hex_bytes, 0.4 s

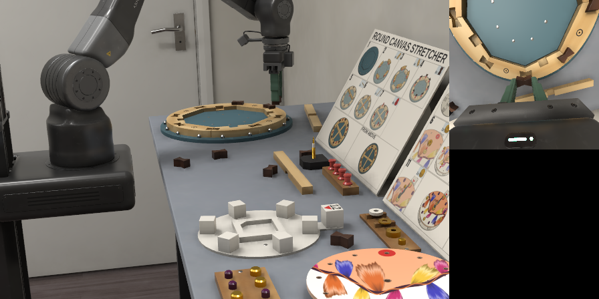R 118 402 1925, -1 100 -1, 24 1 97, 31. Base. Camera 488, -1 27 96, 100 5 0

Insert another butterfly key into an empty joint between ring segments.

7E88359467EB7E4800CE5800800800
